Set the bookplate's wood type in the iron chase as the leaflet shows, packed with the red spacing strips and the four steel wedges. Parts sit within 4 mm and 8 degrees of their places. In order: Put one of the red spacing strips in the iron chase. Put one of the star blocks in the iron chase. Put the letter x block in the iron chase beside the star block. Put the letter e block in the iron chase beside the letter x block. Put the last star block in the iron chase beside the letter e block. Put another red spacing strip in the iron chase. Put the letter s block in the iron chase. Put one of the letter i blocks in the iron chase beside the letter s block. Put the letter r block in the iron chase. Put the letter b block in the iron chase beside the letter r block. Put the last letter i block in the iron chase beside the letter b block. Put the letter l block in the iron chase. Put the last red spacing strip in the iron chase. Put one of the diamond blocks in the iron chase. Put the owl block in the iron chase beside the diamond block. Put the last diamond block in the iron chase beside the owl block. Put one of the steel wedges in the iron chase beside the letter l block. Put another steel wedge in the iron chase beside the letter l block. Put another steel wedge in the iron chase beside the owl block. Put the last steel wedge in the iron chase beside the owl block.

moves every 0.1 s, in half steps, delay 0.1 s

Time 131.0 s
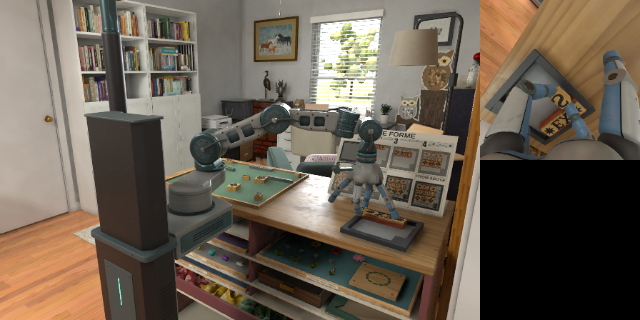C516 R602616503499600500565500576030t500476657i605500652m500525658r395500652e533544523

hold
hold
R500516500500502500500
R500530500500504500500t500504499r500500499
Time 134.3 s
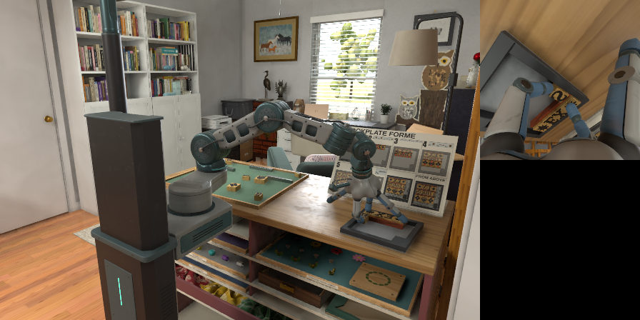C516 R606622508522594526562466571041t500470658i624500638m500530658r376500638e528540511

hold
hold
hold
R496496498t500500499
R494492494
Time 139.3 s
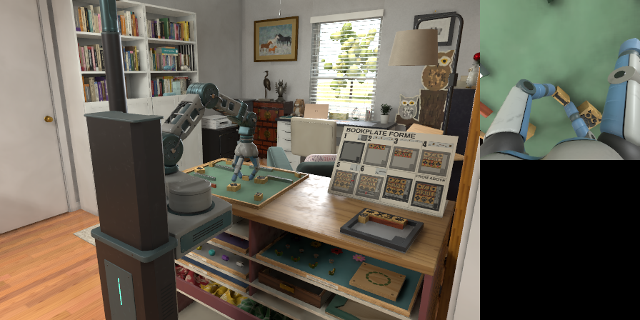C516 R508623618498600497590500456031t500474658i624500638m500524658r376500638e466528570

Rt500506498i493500506m500492497r507500506
Ri493500505r507500505
Ri494500505r506500504
Ri494500504r506500504
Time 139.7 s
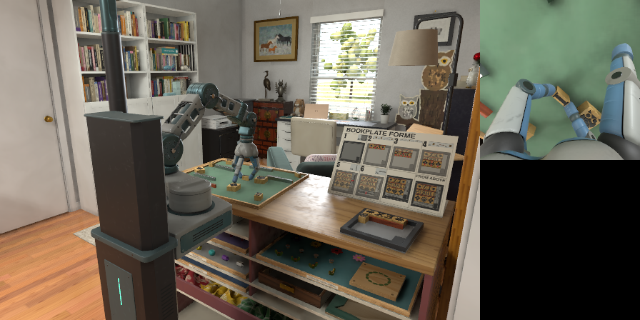C516 R508623618498600497590500456030t500475657i615500645m500524657r385500645e466528570

R500496500i494500504r507500505
R500478500i497500502r507500505
R502456498t500504499i496500502r507500504
R509434488500496500500
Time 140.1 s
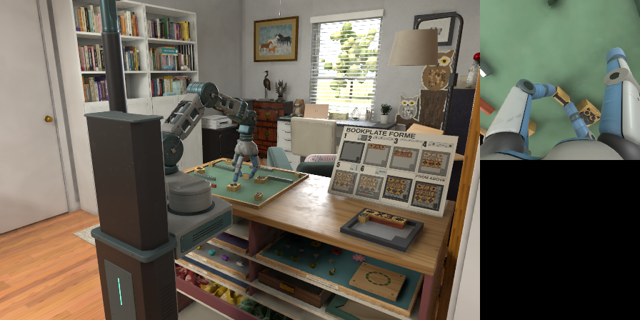C516 R508620618498600497590500457030t500475657i610500649m500524658r392500650e466527570

R519426477500492500500i496500502r503500501
R536444458500486500500e500482470
R551472437500480500500
R571490414500474500500
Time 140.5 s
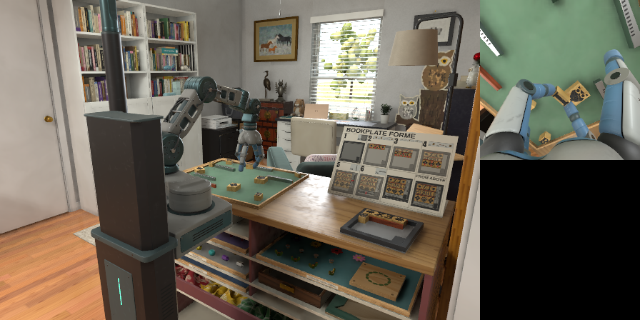C516 R513608612499600498593500464030t500475658i606500651m500524658r396500652e465522565

R588498395498468500500
R594500385498464500500
R594500383498464500500e542502464
R596500383500464500500
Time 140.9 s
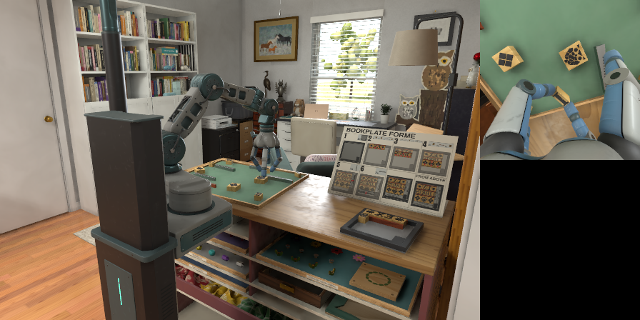C516 R532607589500600497599500487030t500475658i606500651m500524657r396500652e472519557

R597500381500464500500
R597500381498462500500
R597500381498462500500
R596500383498464498500e570520470
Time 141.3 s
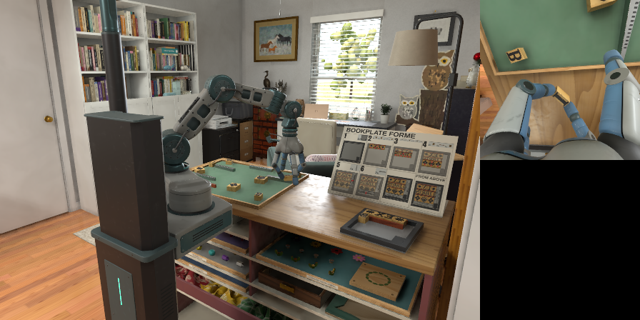C516 R552607564500600497599500515030t500475658i606500651m500524657r396500652e484520550

R596500383500464498500e574528464
R597500381500462500500
R597502381500462500500
R596504383498464498500
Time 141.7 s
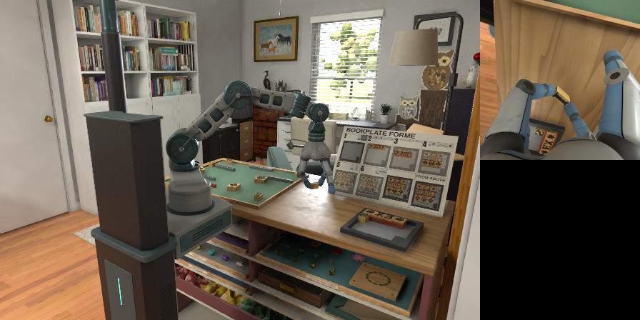C516 R573607539500600498591501541030t500475658i606500651m500524657r396500652e500525542

R596506383498464498500
R594514385500464498500
R592526389500466498500e593546441
R577532404500470498500e577550446
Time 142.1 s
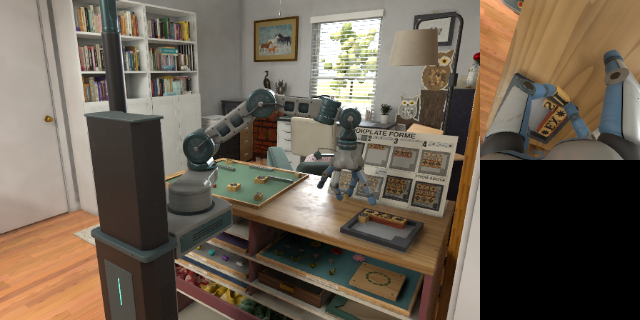C516 R594609515501600498577501564030t500475658i606500651m500524657r396500652e521532532

R560534425500476498500
R543528450500482498500
R528520469500490498500
R513510489
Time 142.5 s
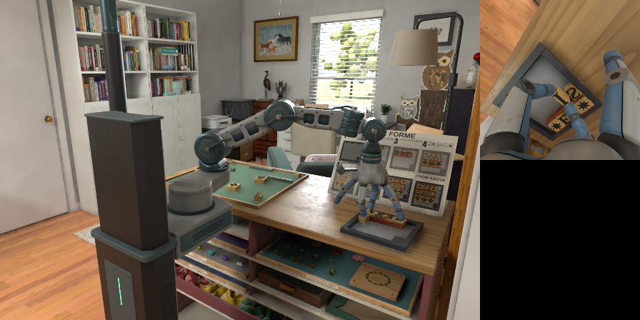C516 R606616500501600499566500575030t500475658i606500651m500524657r396500652e535541522

hold
R500500502498500498500
hold
hold
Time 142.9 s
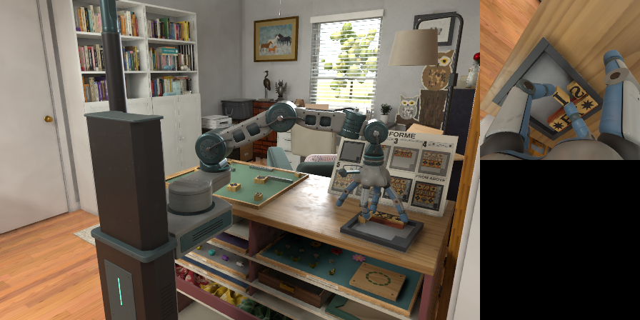C516 R607617499502600498565500576030t500475658i606500651m500524657r396500652e537542521

Rt500506497i499500501
hold
R500506500
R500522500t500504499i501500499m500493498r498500499
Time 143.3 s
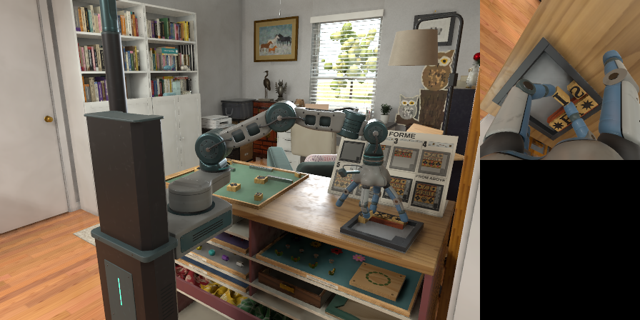C516 R607617499502600498565500576029t500475657i605500652m500524658r396500652e536542521

R500532502i502500499r497500499
R500530502t500503499i503500498m500493497r496500498
R498522502i503500498
R496512502i503500498r498500499
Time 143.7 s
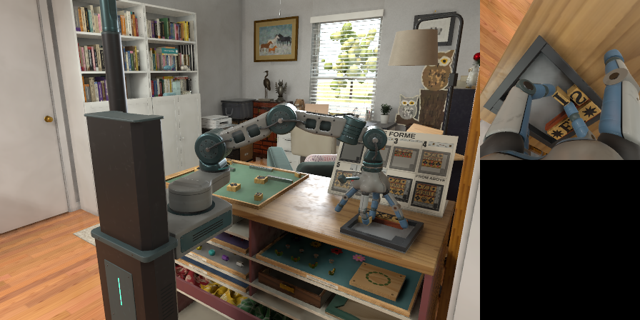C516 R606623499502600498565500576030t500475657i607500651m500524658r393500651e537544521

R496506502m500494498r498500499
Ri502500499r498500499
hold
R500500502r499500499
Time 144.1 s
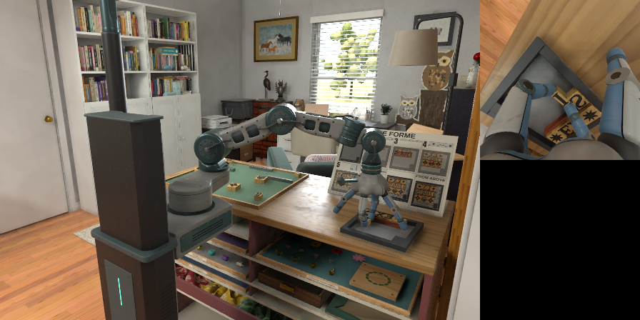C516 R606624500502600498565500576030t500475657i610500649m500524658r390500649e537544521

hold
hold
hold
Rt500502500m500497499
Rt500499500m500500499
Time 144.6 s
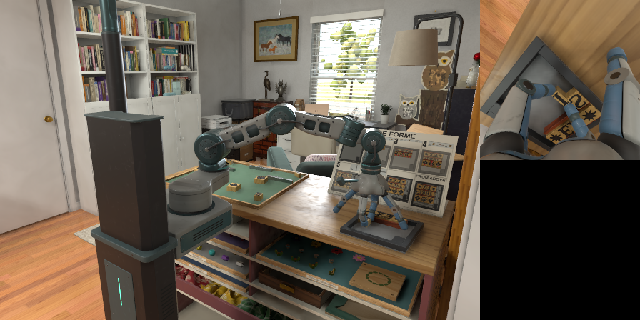C516 R606624500502600498565500576030t500475657i610500649m500524658r389500648e536544522

Rt500498500m500502500
Rt500496500m500504500
Rt500496500m500505500
Rt500498500i504500497m500505500r496500498
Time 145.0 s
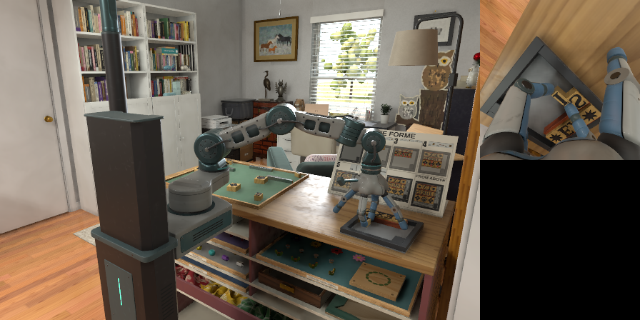C516 R606624500502600498565500576036t500471658i610500649m500527658r389500648e536544522

Ri508500494r492500494
Ri510500492m500501500r490500493
R500498496510498495500i509500493r492500493
R498494492527498483500i506500495r494500495
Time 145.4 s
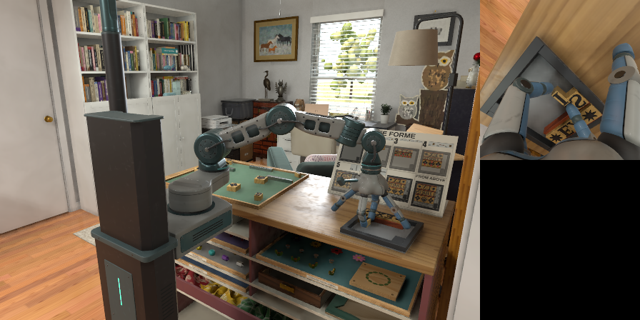C516 R606624500503600499565499576041t500470658i618500643m500530658r381500643e536544522

R496490494537500476500i504500497
R500490502535500474500r498500498e477466443
R505492512527500477500i501500499
R509494515519500487500
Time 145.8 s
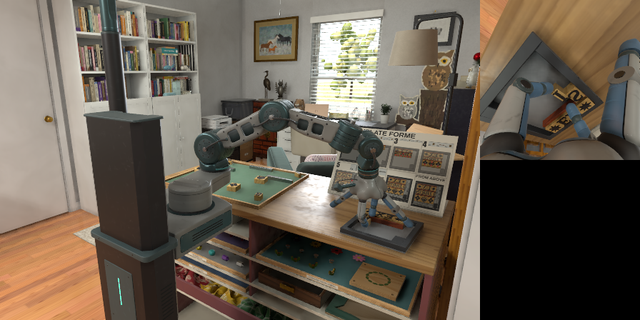C516 R607622500518596520562473573041t500470658i623500639m500530658r377500639e532540511

R511498515510500495500
R513500515
R511500517
R507500510
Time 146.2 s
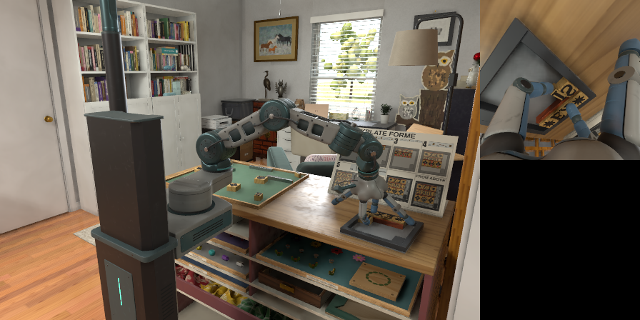C516 R609621504522594526561466571041t500470658i624500638m500530658r377500639e532539509

hold
hold
hold
R498496498
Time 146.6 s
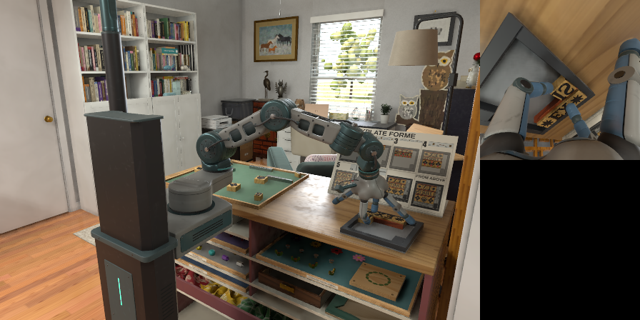C516 R610621505522594526561466571041t500470658i624500638m500530658r377500639e533539509

R494492494
R494478494
R496462500
R493444510498502504500
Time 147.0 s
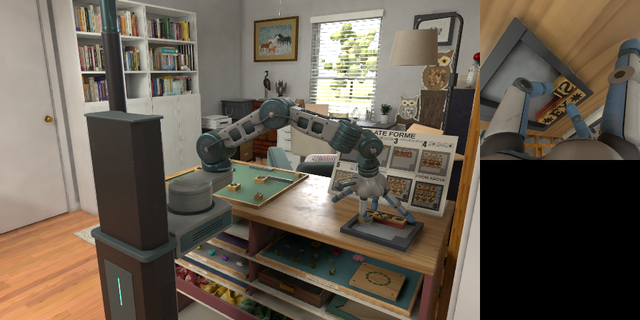C516 R609618504522594526561466571041t500470658i624500638m500530658r377500639e532537509

R487438523497502510500t500498500m500502500
R474452545495504518500
R461476564495508526500
R445492591494512530500
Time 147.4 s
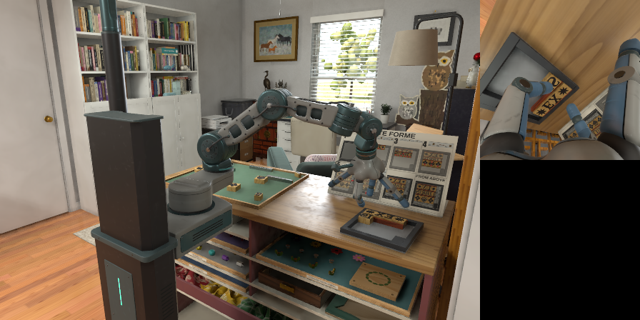C516 R605608510515596523566473570044t500468658i624500638m500532658r376500639e530531513

R432498609494514532500
R426500618494516532500e476486567
R423500620496518530500e473484561
R421500620499518524500e465480556
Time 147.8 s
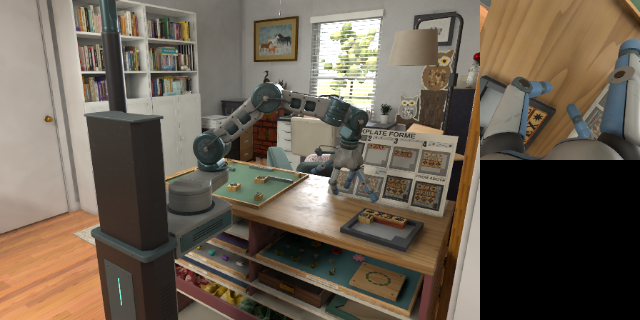C516 R590607533495598518578492563045t500468658i624500638m500532658r376500639e526527526

R421500620499518516500e457476556
R419500620500518508500e439476557
R419500622502518504500
R419498620502520502500
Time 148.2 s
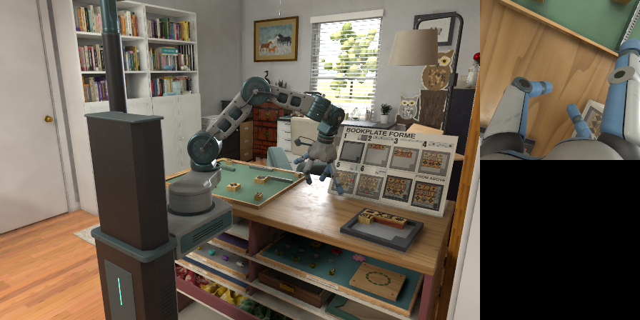C516 R573607558489598519586500551045t500468658i624500638m500532658r376500639e515522538

R422500618500520500500
R422500618500520500500
R419500620500520500500
R421500620502520500500
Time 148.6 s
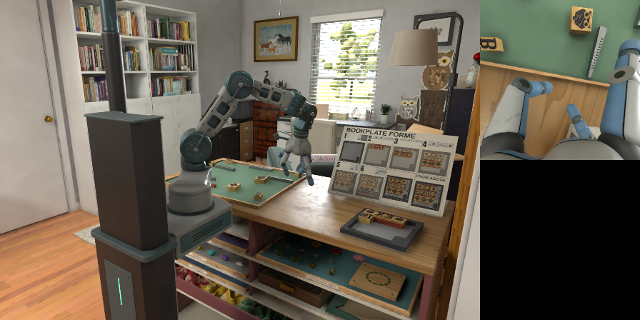C516 R555607584491598520593500537045t500468658i624500638m500532658r376500639e501517548

R421498620502518500500
R421498620500518500500
R420500618500520500500e448508543
R419500620502520500500
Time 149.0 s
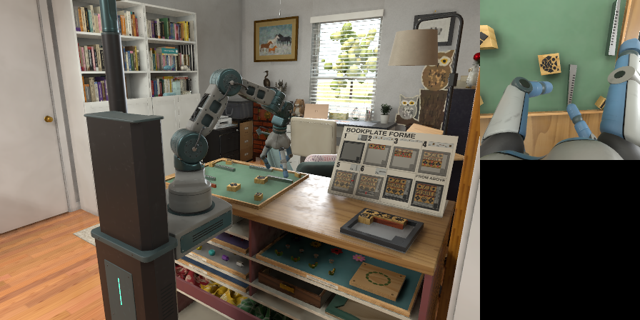C516 R539607609494598521597501523045t500468658i624500638m500532658r376500639e489516558

R419498620502520498500
R423498620502520498500
R422500618500520500500
R419500620500518500500
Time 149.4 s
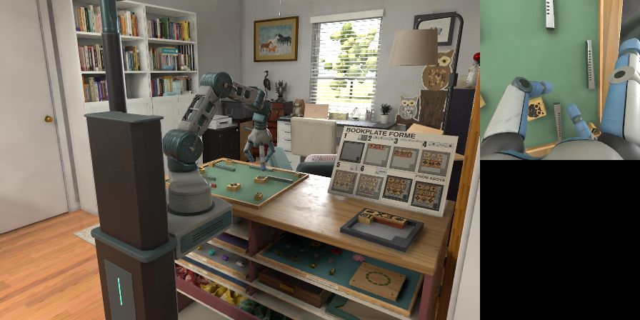C516 R521607634498598522600500508045t500468658i624500638m500532658r376500639e480518568

R421500620502520500500
R421502620502520500500
R422504618502520498500e466550568
R424512616502518498500
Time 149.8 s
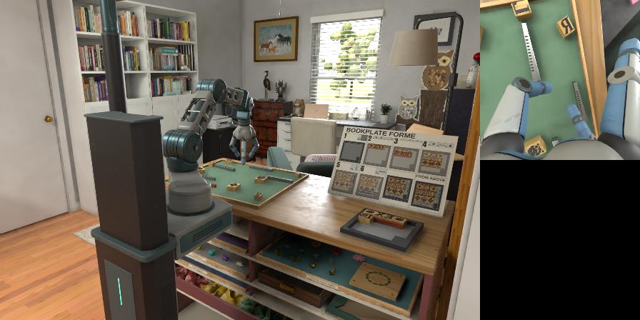C516 R504607660501598521600501493045t500468658i624500638m500532658r376500639e474524581

R426518612502518500500
R441524597502516500500
R452526578502514498500
R465522554502508498500
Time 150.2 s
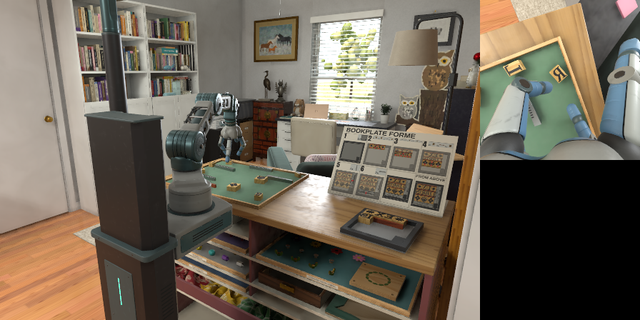C516 R490611682504598521598500480045t500468658i624500638m500532658r376500639e469539597

R480516533502504500500
R497508516
hold
R500500500502500500500
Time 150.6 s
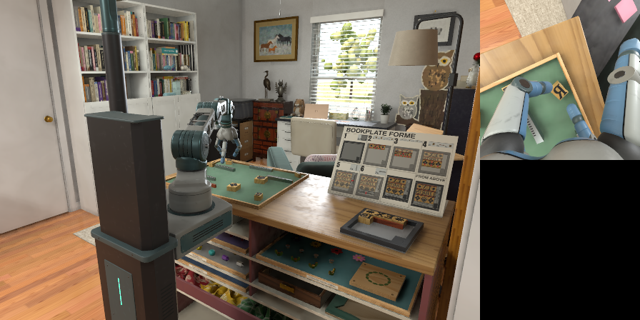C516 R485614688505598521597500477045t500468658i624500638m500532658r376500639e468549603

hold
hold
R502518500498502500500
R502534500
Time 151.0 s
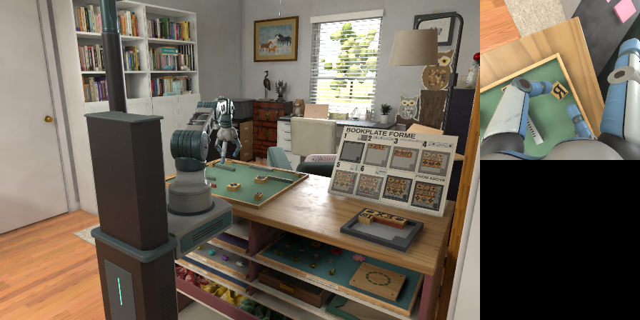C516 R486614688505597522597500477045t500468658i624500638m500532658r376500639e468548603

R502540500498502500500
R502532500
R502522500
R502514500t500506500m500494500
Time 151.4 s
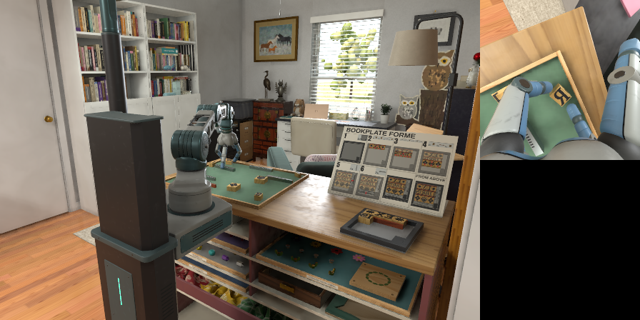C516 R486622688505598520597500476045t500468658i624500638m500532658r376500639e469552604

R500506500
Rt500506500m500494500
Rt500506500m500494500
Rt500506500m500494500
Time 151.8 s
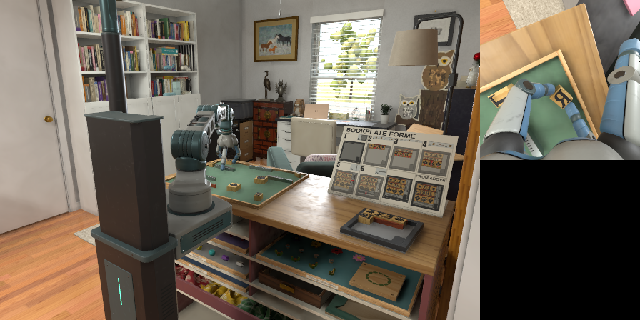C516 R486623688505598520597500476033t500474658i624500638m500526658r376500639e469552604

Rt500502499m500496498
Rt500503498i498500502m500493497r502500502
Ri496500504m500493496r504500504
Ri495500505m500494497r505500504
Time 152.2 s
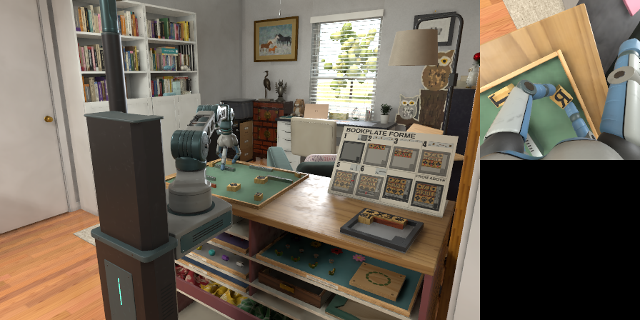C516 R486623688505598520597500476030t500476658i623500639m500525658r377500639e468552604

Ri495500504r505500504
hold
R500500498i498500502m500495498r507500505
R497498484i496500503r507500505
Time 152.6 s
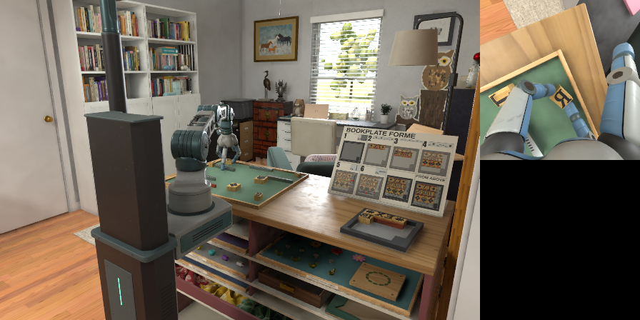C516 R486623688505598520597500476030t500475658i617500644m500525658r381500642e468552604

R494494472
R493486476i498500501r505500504e481468481
R499474488i498500501r504500503
R513462483i497500502
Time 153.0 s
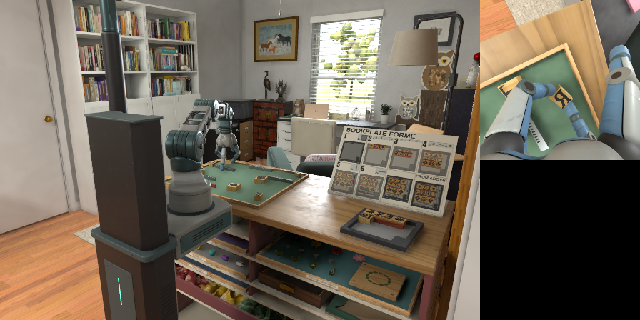C516 R485621683505598520597500476030t500476658i614500646m500525658r387500647e466546601

R530456466
R549466439
R566484419
R575498408
